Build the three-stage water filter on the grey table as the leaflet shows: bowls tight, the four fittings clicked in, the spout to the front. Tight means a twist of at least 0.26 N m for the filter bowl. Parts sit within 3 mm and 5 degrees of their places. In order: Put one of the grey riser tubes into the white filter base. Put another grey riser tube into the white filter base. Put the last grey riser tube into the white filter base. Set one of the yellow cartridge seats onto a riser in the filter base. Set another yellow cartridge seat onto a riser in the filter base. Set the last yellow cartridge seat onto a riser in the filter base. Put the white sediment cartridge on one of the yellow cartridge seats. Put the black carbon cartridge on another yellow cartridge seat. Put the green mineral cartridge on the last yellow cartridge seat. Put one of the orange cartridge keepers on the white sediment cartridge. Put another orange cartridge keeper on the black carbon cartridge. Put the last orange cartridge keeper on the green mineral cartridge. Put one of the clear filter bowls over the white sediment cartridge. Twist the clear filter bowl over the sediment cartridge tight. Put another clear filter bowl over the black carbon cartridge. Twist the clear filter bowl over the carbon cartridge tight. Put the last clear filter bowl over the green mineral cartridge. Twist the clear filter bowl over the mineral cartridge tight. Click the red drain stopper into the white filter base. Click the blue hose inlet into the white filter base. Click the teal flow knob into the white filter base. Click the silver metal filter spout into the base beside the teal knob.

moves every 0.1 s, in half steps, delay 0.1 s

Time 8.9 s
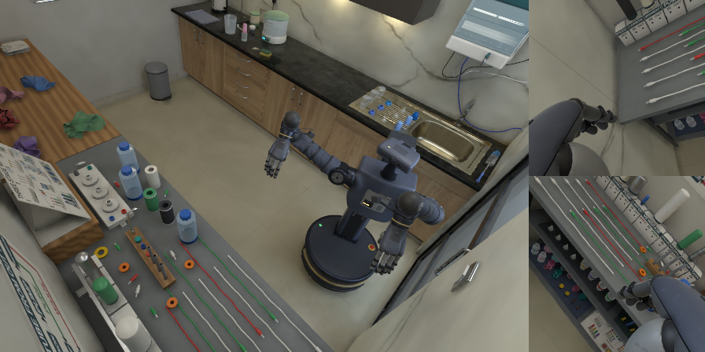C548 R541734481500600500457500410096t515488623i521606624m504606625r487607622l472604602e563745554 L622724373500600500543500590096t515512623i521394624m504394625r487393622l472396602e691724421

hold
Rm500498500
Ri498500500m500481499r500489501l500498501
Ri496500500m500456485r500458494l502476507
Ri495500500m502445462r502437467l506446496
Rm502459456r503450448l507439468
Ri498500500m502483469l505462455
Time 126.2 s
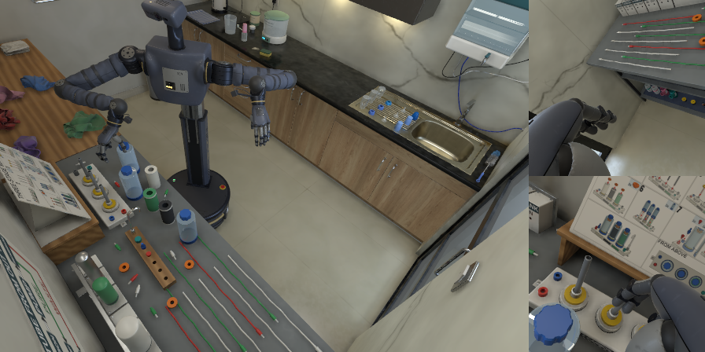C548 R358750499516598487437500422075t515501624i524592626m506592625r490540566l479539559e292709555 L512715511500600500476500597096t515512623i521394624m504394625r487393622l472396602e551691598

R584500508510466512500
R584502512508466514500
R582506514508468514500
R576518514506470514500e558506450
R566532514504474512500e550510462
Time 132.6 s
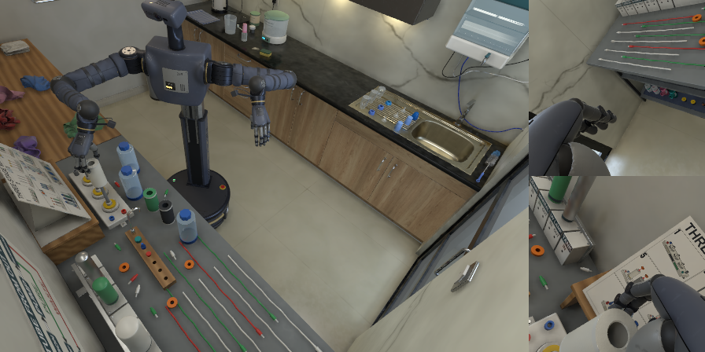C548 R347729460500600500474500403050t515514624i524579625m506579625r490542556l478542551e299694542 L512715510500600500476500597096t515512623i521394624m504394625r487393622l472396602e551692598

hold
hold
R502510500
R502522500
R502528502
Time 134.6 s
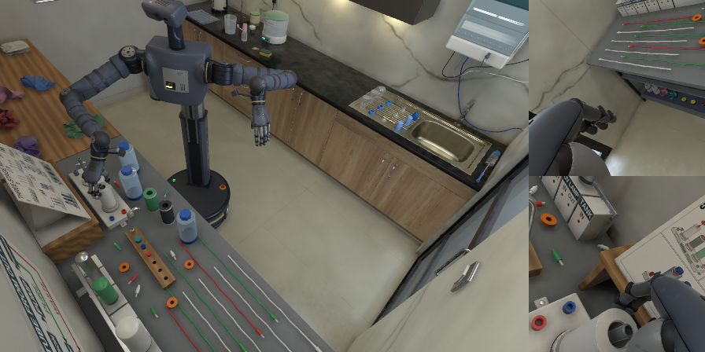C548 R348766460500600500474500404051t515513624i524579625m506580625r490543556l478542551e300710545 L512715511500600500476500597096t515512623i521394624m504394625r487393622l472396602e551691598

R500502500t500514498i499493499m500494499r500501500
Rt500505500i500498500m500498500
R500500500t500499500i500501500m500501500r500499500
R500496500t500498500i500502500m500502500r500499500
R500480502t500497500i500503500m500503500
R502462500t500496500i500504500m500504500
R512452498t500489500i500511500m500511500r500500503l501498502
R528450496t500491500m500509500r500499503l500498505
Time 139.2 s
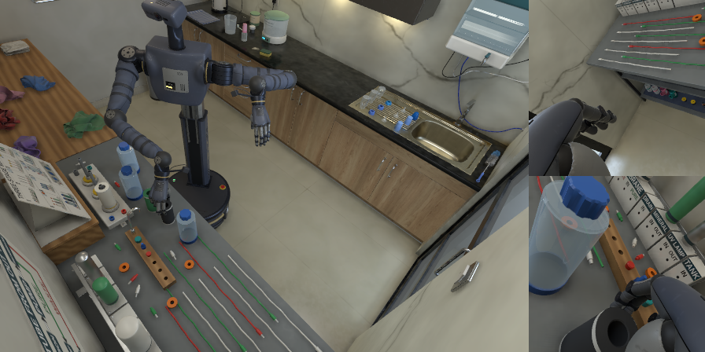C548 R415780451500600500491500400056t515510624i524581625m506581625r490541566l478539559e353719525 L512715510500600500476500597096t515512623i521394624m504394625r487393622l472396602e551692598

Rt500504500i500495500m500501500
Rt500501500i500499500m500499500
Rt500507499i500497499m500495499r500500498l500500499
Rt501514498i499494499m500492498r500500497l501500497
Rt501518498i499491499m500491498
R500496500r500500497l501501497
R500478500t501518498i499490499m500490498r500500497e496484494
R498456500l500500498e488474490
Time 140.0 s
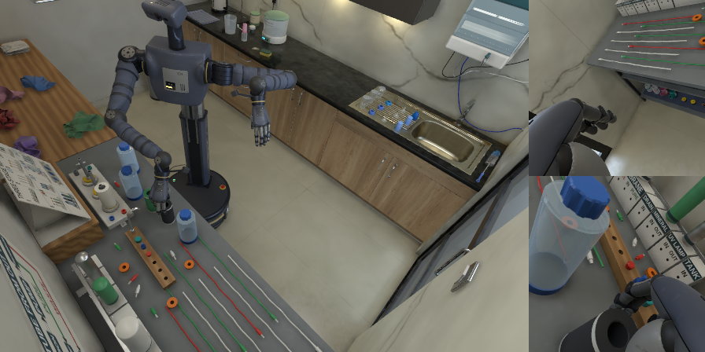C548 R416779451500600500491500400050t515513624i524578625m506579625r490540563l479540556e353718524 L512715510500600500476500597096t515512623i521394624m504394625r487393622l472396602e551691598

R490430504r500500497l500500498e478468488
R482408506e468460488
R474400508r499500497l500501498e462456490
R466402512e456458494
R456410516e450460498
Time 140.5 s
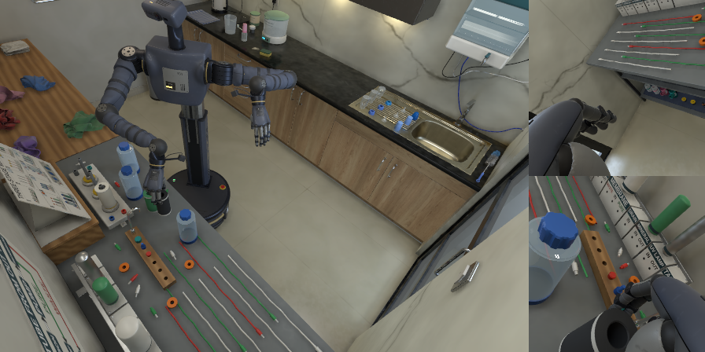C548 R411758453500600500491500400050t515513624i524578625m506578625r490540559l479540553e343708522 L512715510500600500476500597096t515512623i521394624m504394625r487393622l472396602e551691598

R446422518r500501498l500501498e444464504
R430440524
R414454528
R406464530r500502499
R406468532
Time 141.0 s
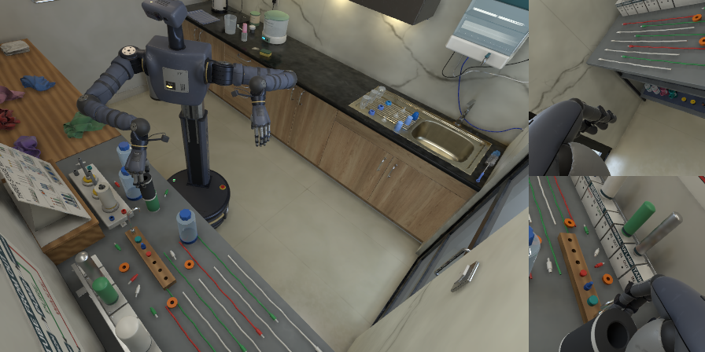C548 R393740459500600499491500400050t515513624i524578625m506578625r490541556l478542551e323702527 L512715510500600500476500597096t515512623i521394624m504394625r487393622l472396602e551691598

R406470532e418482542
R406470530
R408466530
R408466532
R406472532
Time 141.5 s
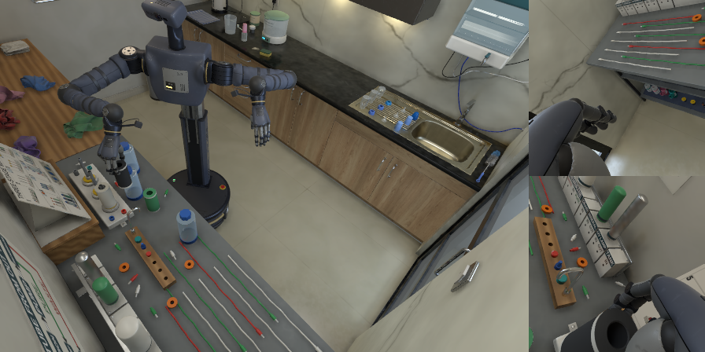C548 R367731467500600500491500400050t515513624i524578625m506578625r490543556l478542551e302698540 L512715510500600500476500597096t515512623i521394624m504394625r487393622l472396602e551692598

R404476530e438482564
R404478532e442482568
R406480532e448488570
R412488530e454490570
R422494526e464490562
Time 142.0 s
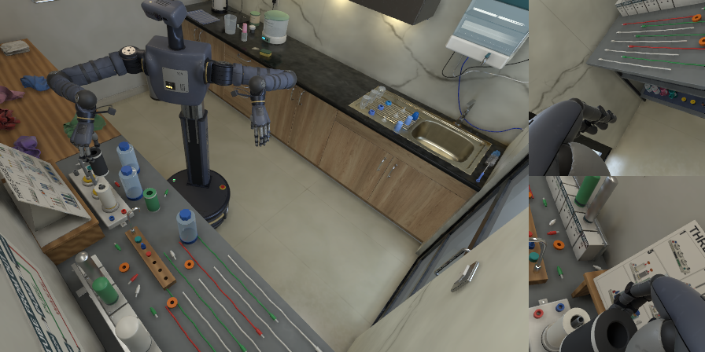C548 R338725476500600500491500400050t515513624i524578625m506578625r490543556l478542551e286694559 L512715510500600500476500597096t515512623i521394624m504394625r487393622l472396602e551691598

R444510518
R464522512
R484518506
hold
hold
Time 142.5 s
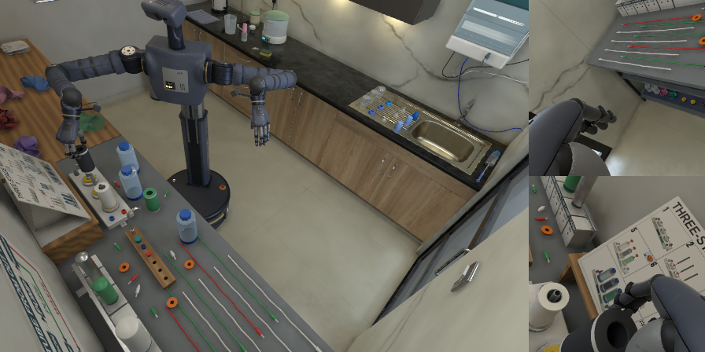C548 R329729479500600500491500400050t515513624i524578625m506578625r490543556l478542551e282694567 L512715510500600500476500597096t515512623i521394624m504394625r487393622l472396602e551691598

R500498500
R500500500
R498508498
R498520498
R500526498
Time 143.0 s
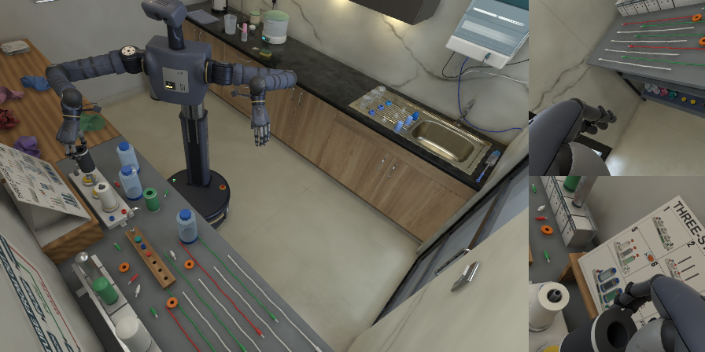C548 R329730479500600500491500400050t515513624i524578625m506578625r490543556l478542551e282695567 L512715511500600500476500597096t515512623i521394624m504394625r487393622l472396602e551691598

R500530500
R500548502
R500568500
R500582500
R500584500
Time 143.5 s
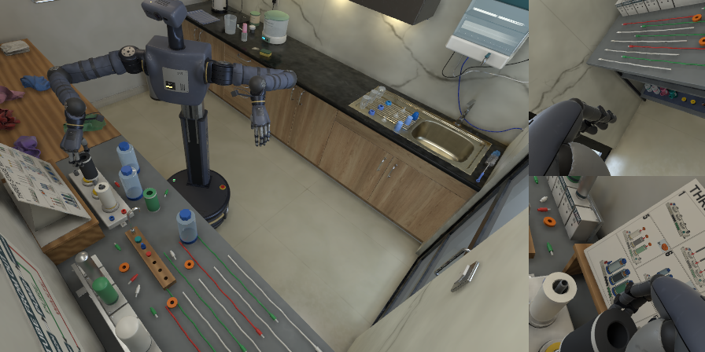C548 R329744479500600500491500400050t515513624i524578625m506578625r490543556l478542551e282701568 L512715511500600500476500597096t515512623i521394624m504394625r487393622l472396602e551691598

R500576502500502502500e504520500
R500564502e504516498
R502546500e504514498
R502532500
R500524500
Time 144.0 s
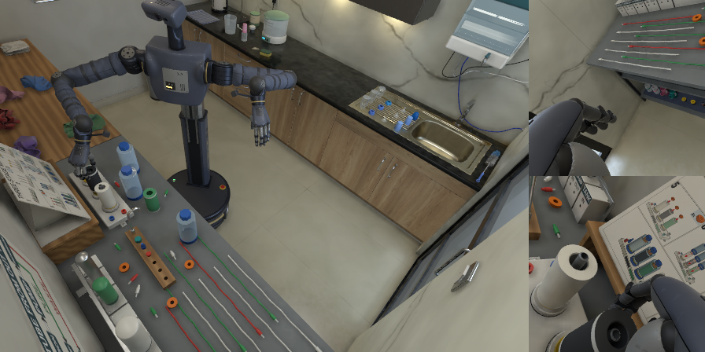C548 R329762479499600500490500401050t515513624i524578625m506578625r490543556l478542551e284705568 L512715510500600500476500597096t515512623i521394624m504394625r487393622l472396602e551691598

R500522502
R500512502
hold
hold
hold
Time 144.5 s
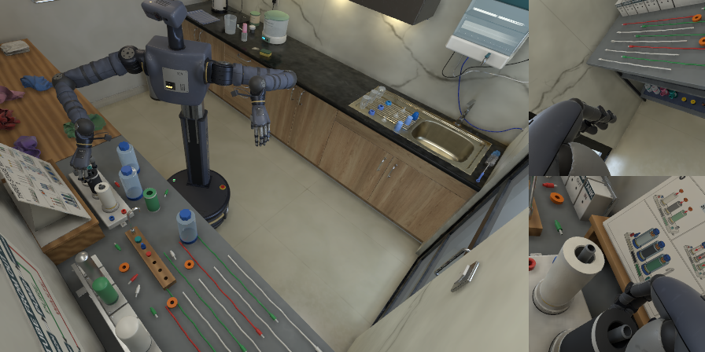C548 R329766479499600500490500401050t515513624i524578625m506578625r490543556l478542551e284706568 L512715511500600500476500597096t515512623i521394624m504394625r487393622l472396602e551691598

Rt500514498i499493499m500493499
R500500500t500505500i500498500m500498500
R500498500t500499500i500501500m500501500
R500494500t500498500i500502500m500502500
R500480500t500497500i500503500m500503500
R502462498t500496500i500504500m500504500
R512448496t500490500i500512500m500511500r500500503l500499504
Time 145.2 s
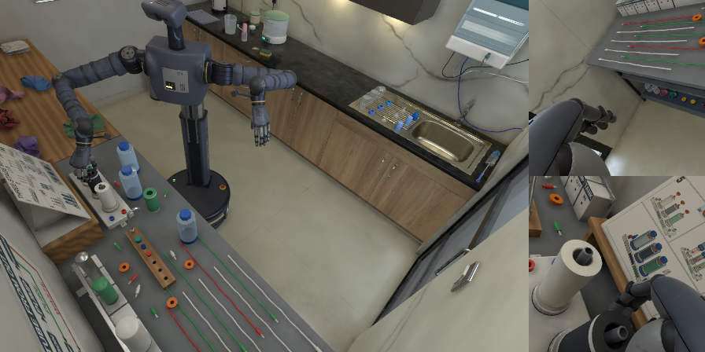C548 R329760479499600500490500401060t515508624i524583625m506583625r490543556l478542551e283705568 L512715511500600500476500597096t515512623i521394624m504394625r487393622l472396602e551691598

R526444492t500492500m500510500r500499504l500499503
R552456486r500498507l501498506
R576470478r500499504l500500503
R590482474r500501503l500500503e540504432
R596490476r500500502l500500502
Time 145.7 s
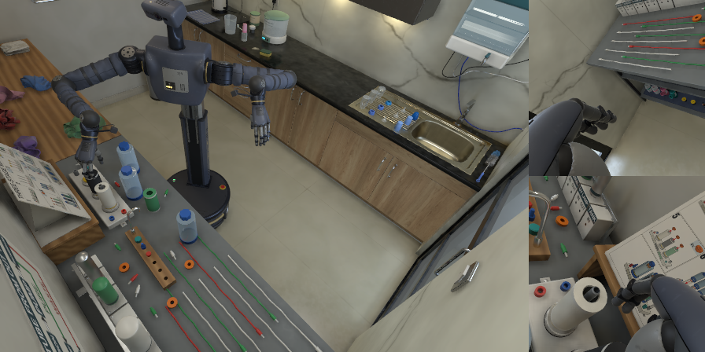C548 R347751474499600500490500401076t515501624i524592625m506592625r490542563l478540557e290705556 L512715510500600500476500597096t515512623i521394624m504394625r487393622l472396602e551691598

R600494478
R600498482
R598506484r500499501l501500501
R598514486r500499501
R594530488r500499502e566518452
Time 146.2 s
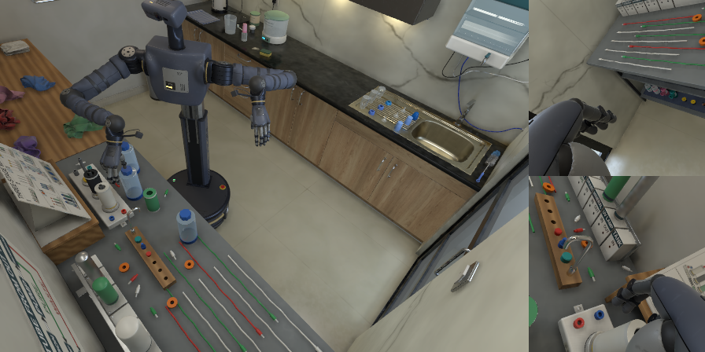C548 R372752470499600500490500401076t515501624i524592625m506592625r490540565l479540559e307710539 L512715511500600500476500597096t515512623i521394624m504394625r487393622l472396602e551691598

R588546490l500499501e564522462
R580556492e562530472
R570560494
R550556498
R528546500
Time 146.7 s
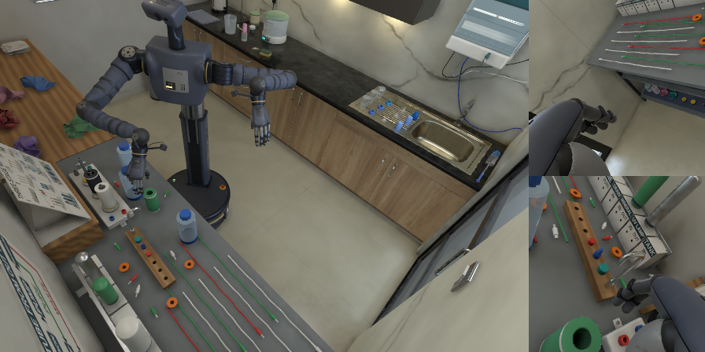C548 R393768468499600501490500401076t515501624i524592625m506592625r490540566l479539560e324717531 L512715510500600500476500597096t515512623i521394624m504394625r487393622l472396602e551691598

R510528500
hold
R498500500
hold
R500502500
R500512500
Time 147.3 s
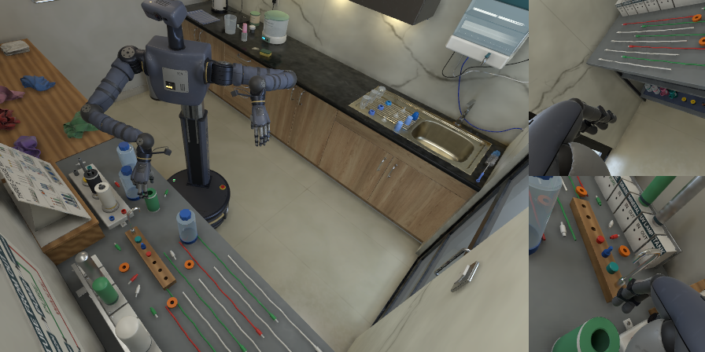C548 R394770468499600500490500401076t515501624i524592625m506592625r490540566l479539560e326719531 L512715511500600500476500597096t515512623i521394624m504394625r487393622l472396602e551691598

R500524502
R500530502
R500530500
R500530500500498498500
R500528500
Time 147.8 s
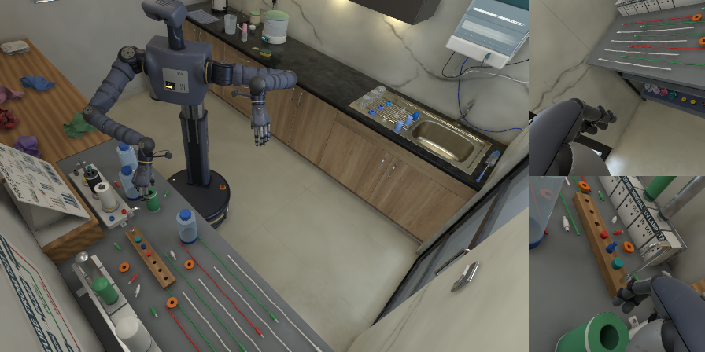C548 R394777468500600500490500401076t515501624i524592625m506592625r490540566l479539560e326723533 L512715511500600500476500597096t515512623i521394624m504394625r487393622l472396602e551691598

R500516500498500500500
R500504502
Re498494498
hold
hold
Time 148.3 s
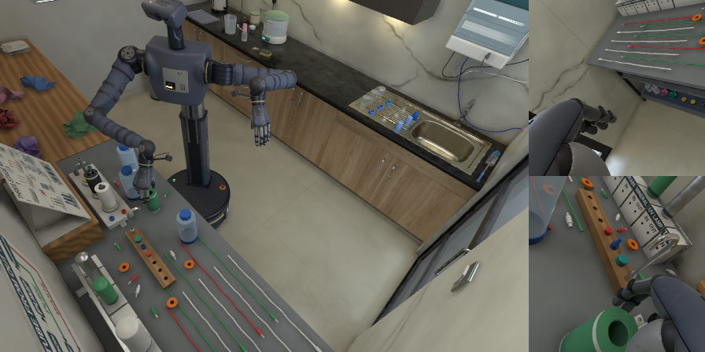C548 R394780468500600499491499400076t515501624i524592625m506592625r490540566l479539560e326723533 L512715511500600500476500597096t515512623i521394624m504394625r487393622l472396602e551691598

Rt500504500i500496500m500496500
R500500498t500505500i500495500m500495500
Rt500505500i500495500m500495500
Rt500505500i500495500m500495500
Rt500505500i500495500m500495500
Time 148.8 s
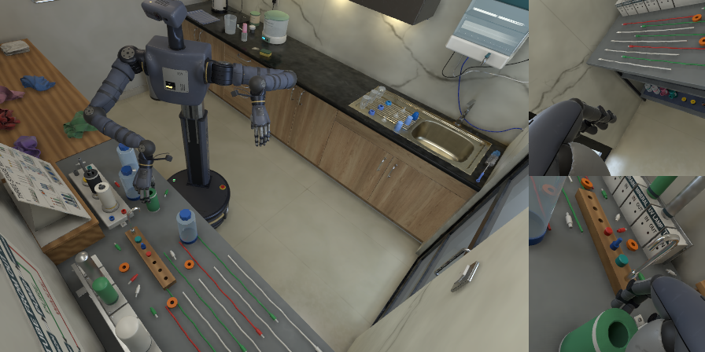C548 R394780467500600500490500400063t515507624i524585625m506585625r490540566l479539560e326723533 L512715511500600500476500597096t515512623i521394624m504394625r487393622l472396602e551691598

Rt500504500i500495500m500495500
Rt500504500i500495500m500495500
Rt500504500i500495500m500495500
Rt500504500i500495500m500495500
Rt500499500i500495500m500499500
Rt500504500i500499500m500498499r500500499
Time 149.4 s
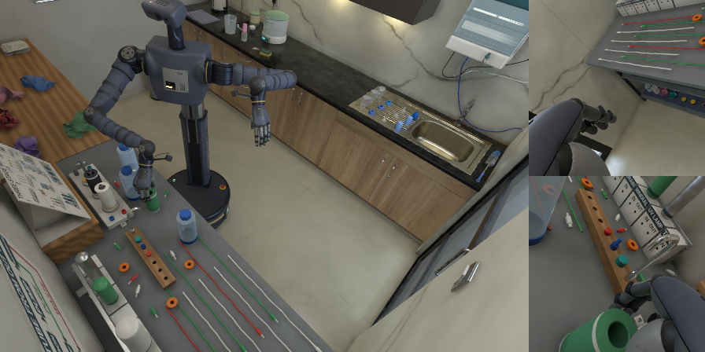C548 R394780467500600500490500400052t515511624i524578626m506579625r490540566l479539560e326723533 L512715510500600500476500597096t515512623i521394624m504394625r487393622l472396602e551691598

Rt500512499i499497500m500495499r500500498l500501498
Rt501519498i499494499m500492498r500500497l501500497
Rt501518498i499492499r500500497l501500497
R500496500t501519498i499490499m500490498r500500497l501501497
R498478500r500500497l501500497
R496452500t501518497r500500497l500500498
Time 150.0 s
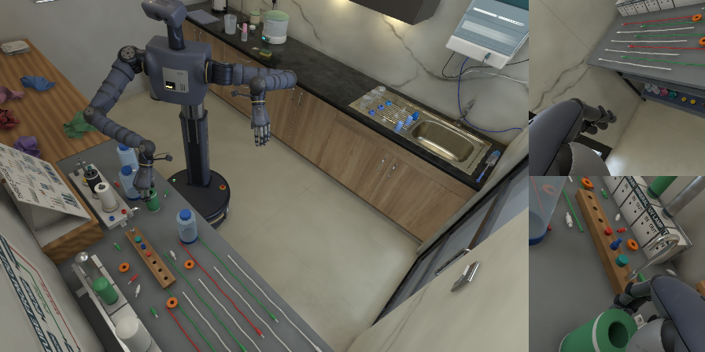C548 R394778468500600500490500400050t515513625i524578626m506579625r490540562l479540555e326723533 L512715510500600500476500597096t515512623i521394624m504394625r487393622l472396602e551691598

R492422502r500500497l500500498
R484402504e474452490
R474394504r500501498l500501498e470448492
R468394506e470450496
R466396508e470448498
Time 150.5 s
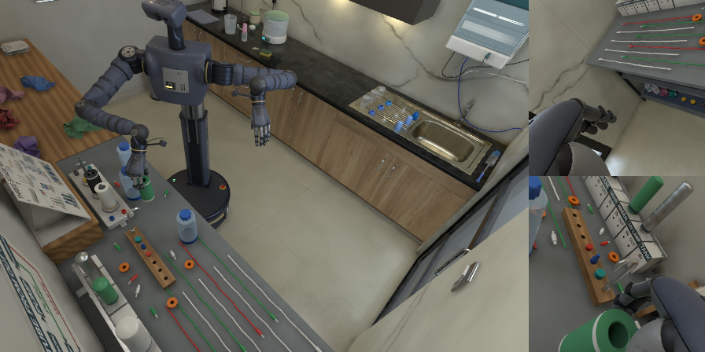C548 R388750469500600499490499400050t515513624i524578626m506578625r491540558l479540552e319711531 L512715510500600500476500597096t515512623i521394624m504394625r487393622l472396602e551691598

R464398508r499501499l500501499e468448502
R454402510
R442412514
R424434518r500501499l500501499
R408456524
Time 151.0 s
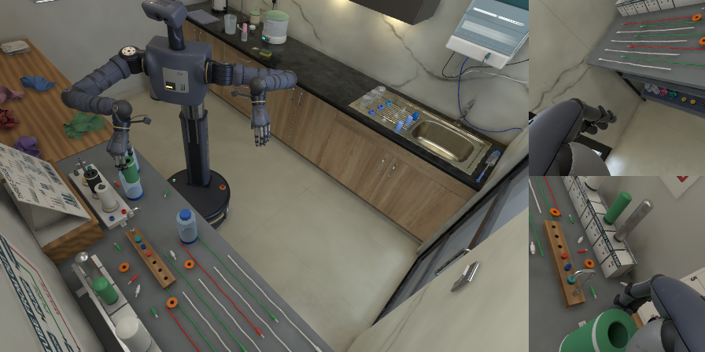C548 R372728472500600499490499400050t515513624i524578626m506578625r490542557l478542551e307700536 L512715510500600500476500597096t515512623i521394624m504394625r487393622l472396602e551692598

R400476530
R398490532r500502499e426488574
R398496536
R400494538
R400494540
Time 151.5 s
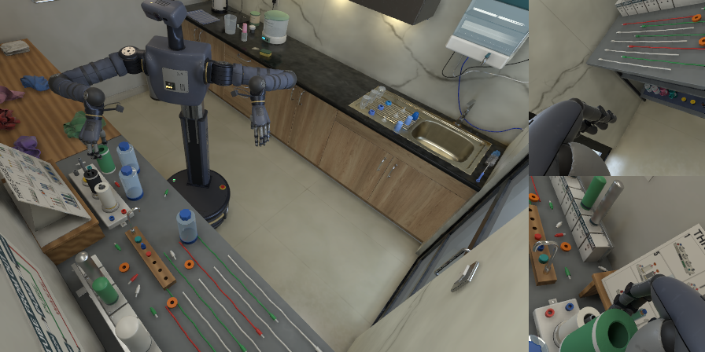C548 R343725482500600499491499400050t515513624i524578626m506578625r490543556l478542551e288697556 L512715510500600500476500597096t515512623i521394624m504394625r487393622l472396602e551692598

R400494542
R402496546502500500500
R406496548
R412496546
R422504544
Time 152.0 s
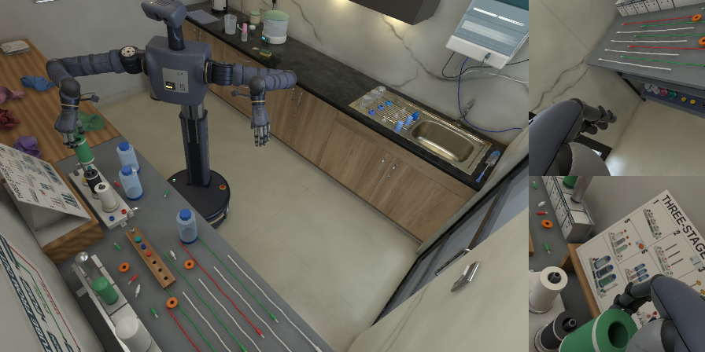C548 R317725494500600500490500400050t515513624i524578626m506578625r490543556l478542551e277693583 L512715511500600500476500597096t515512623i521394624m504394625r487393622l472396602e551692598

R442516532
R464526520
R484520508
hold
hold
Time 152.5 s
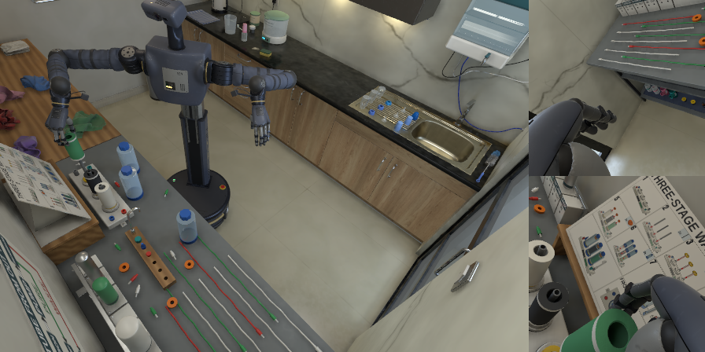C548 R310729498500600500491500400050t515513624i524578626m506578625r490543556l478542551e275690593 L512715510500600500476500597096t515512623i521394624m504394625r487393622l472396602e551692598

hold
hold
R500498502
hold
R500498502
hold
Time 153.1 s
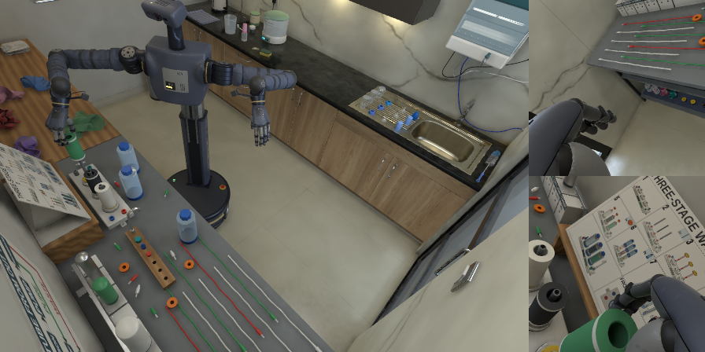C548 R310729498500600500490500400050t515513624i524578626m506578625r490543556l478542551e275690593 L512715510500600500476500597096t515512623i521394624m504394625r487393622l472396602e551692598

hold
R502506498
R502514494
R502516496
R500518498
